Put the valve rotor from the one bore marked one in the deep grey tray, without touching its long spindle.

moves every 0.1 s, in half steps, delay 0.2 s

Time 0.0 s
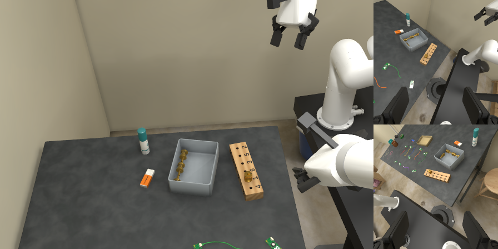C546 R556706517466570438445539574089e675702545 L551690401479570568579471555089e667671370

hold
R498502499
R488506499501502498500
R472514497503506495500e488480513
R454524494506512493500e479468525
R439536490510516492500e469458529
R427546480512518493500e459448530
R417556470514518495500e446438533
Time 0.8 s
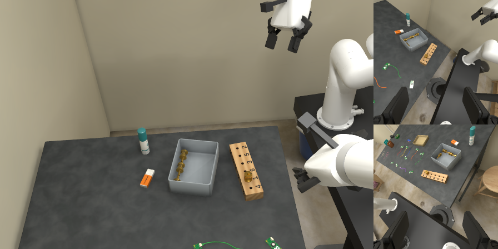C546 R550708516465573441450539577089e673697548 L551690401479570568579471555089e667671370

R413564454517518498500e433434532
R417570438518516503500e422432527
R427572418518512509500e414434520
R442576400515504514500e408438511
R458568395513496522500e411448499
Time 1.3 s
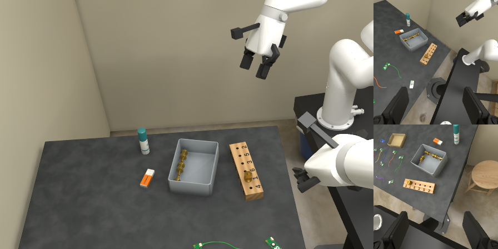C546 R529723507461581456464530588089e657680555 L551690401479570568579471555089e667671370

R470562405509488527500e417456492
R484554411506480533500e425466486
R501548411504474532500e429472481
R517542413500472531500e434476476
R529536417499472529500
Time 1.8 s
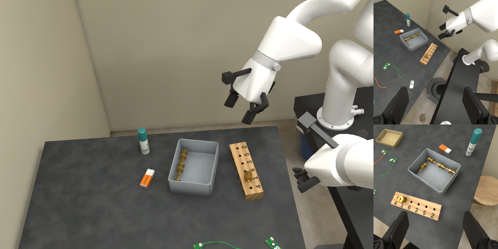C546 R518740482449577462455513588089e634667555 L551690401479570568579471555089e667671370

R538532427496474522500
R540522434495476519500
R538520450494480513500e464492474
R535514462495484509500e475496479
R523508477495490505500e483498487
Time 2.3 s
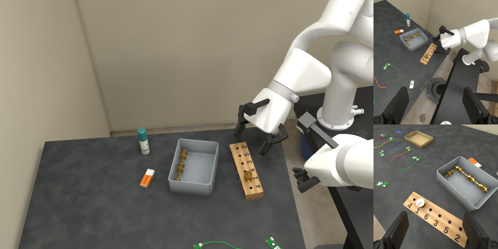C546 R525748462444565449434502575089e619662548 L551690401479570568579471555089e667671370

R511506489497494503500e489498493
Re494500498
hold
hold
R490512491500500500467
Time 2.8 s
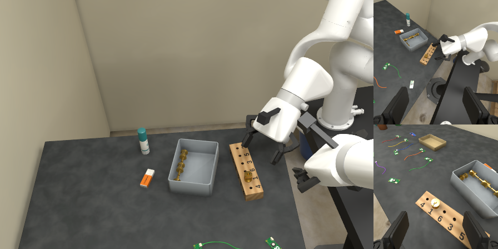C546 R531751456445561443428500569089e615662545 L551690401479570568579471555089e667671370

R480528480
R472540472
R471542469
R476534475
R485522486
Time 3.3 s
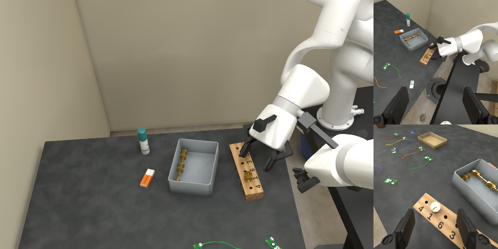C546 R527755453446561443428500569063e608661537 L551690401479570568579471555089e667671370

R493508494
hold
hold
R500500500500500500460
R500500500500500500460
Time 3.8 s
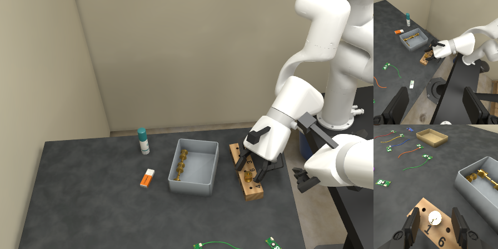C546 R524761449445561443428500569056e600662529 L551690401479570568579471555089e667671370

R501500498500500500460
R501500498500500500467
hold
hold
hold
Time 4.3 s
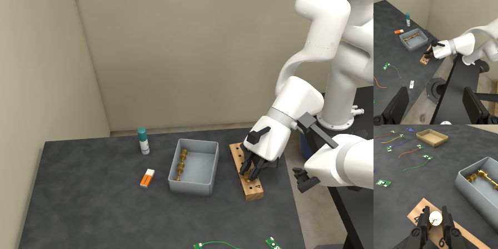C546 R524760449445561443428500569021e600662529 L551690401479570568579471555089e667671370

hold
R500492500
R500480500
R500460500
R498448501501502498500
R491446504506504493500
R483452508509506488500
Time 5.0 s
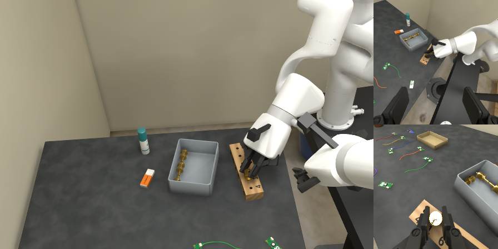C546 R524757449445561443428500569021e603662533 L551690401479570568579471555089e667671370

R474462512515508481500
R464470517519512474500
R457478520520514472500
R456484524520514472500
R456492524520514472500
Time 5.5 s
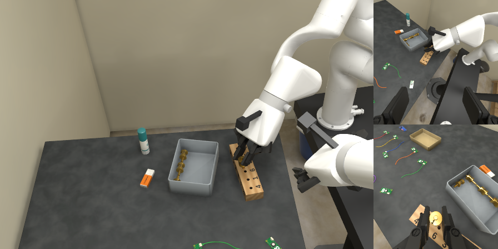C546 R518746451451573453432502574021e612661541 L551690401479570568579471555089e667671370

R454494523520516472500
R453498522520516470500
R453500522520516470500
R454502523518514472500
R454504523518514472500
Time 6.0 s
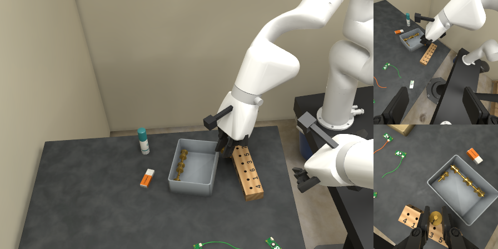C546 R506743457466590473444504583021e606661536 L551690401479570568579471555089e667671370

R454508523518514470500
R456510519517514469500
R457514520517514469500
R462514517516514471500
R474514512513510476500
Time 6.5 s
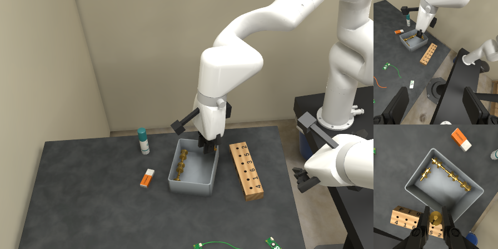C546 R495745463490599491456504590021e590665526 L551690401479570568579471555089e667671370

R481510509509508482500
R490504506505504489500
hold
hold
hold
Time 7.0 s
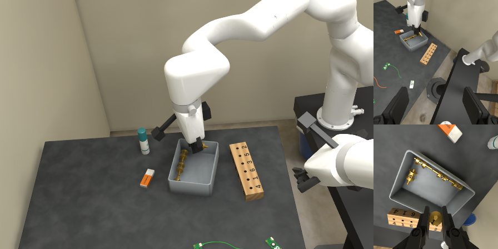C546 R488748466509600501465502594021e575673518 L551690401479570568579471555089e667671370

hold
R500522500506504487500
R500548500511506474500
R501576502516508465500
R503580503515506469500
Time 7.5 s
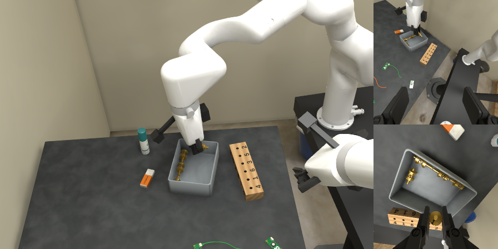C546 R488750466514599503466502594021e574674517 L551690401479570568579471555089e667671370

R502570501510504480500
R502556499
R498530499
R500516500
R502510501
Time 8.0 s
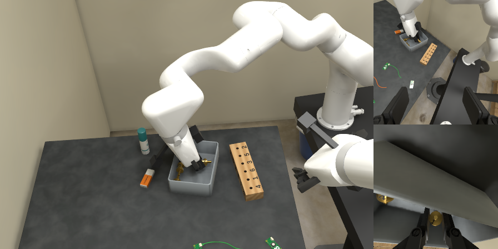C546 R489767466532594510470500595021e560689510 L551690401479570568579471555089e667671370

hold
hold
hold
R500500500500500500515
hold
hold
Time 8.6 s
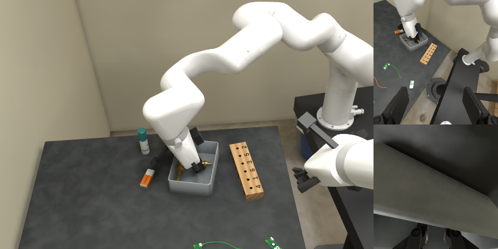C546 R489769466532594510470500595021e560689510 L551690401479570568579471555089e667671370

hold
R500498500
R500486500
R500468500
R498438499
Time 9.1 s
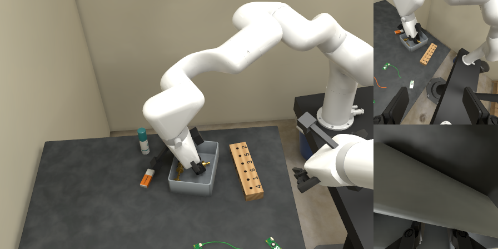C546 R489769466532594510470500595036e560689510 L551690401479570568579471555089e667671370

R500416500499500502507
R503410503496500507500
R509418505492500514519
R516428510489500524500
R525432515487498532518
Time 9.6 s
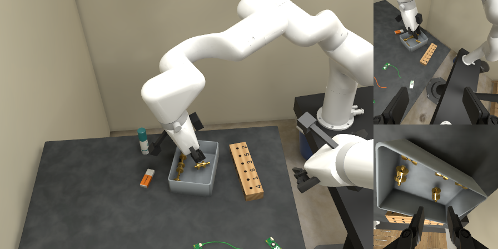C546 R489752466530595509470500595043e563685511 L551690401479570568579471555089e667671370

R537436522484498537500
R544448528484500537518
R546458531484500537500
R545468526484500535512
R538478521488500530500
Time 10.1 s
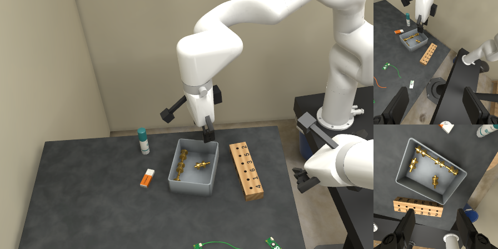C546 R496736471503600497469503595077e587666525 L551690401479570568579471554089e667671370

R527488515490500522500
R512496507495500511500
R503498503
hold
hold
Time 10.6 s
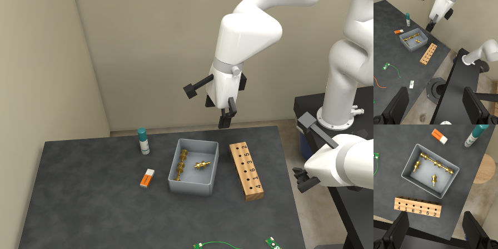C546 R504730476480597487468506595089e608661539 L551690401479570568579471554089e667671370

hold
R500500500
hold
hold
hold
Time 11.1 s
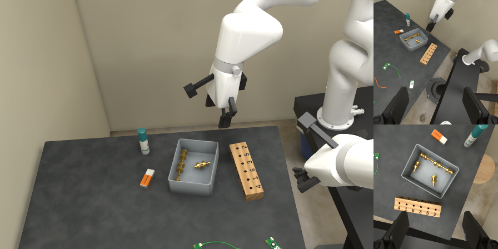C546 R504730476480597487468506595089e608661539 L551690401479570568579471555089e667671370

hold
hold
hold
hold
hold
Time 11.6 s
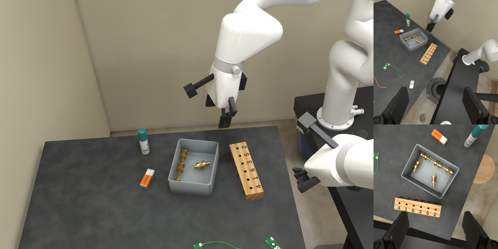C546 R504730476480597487468506595089e608661539 L551690401479570568579471555089e667671370

done
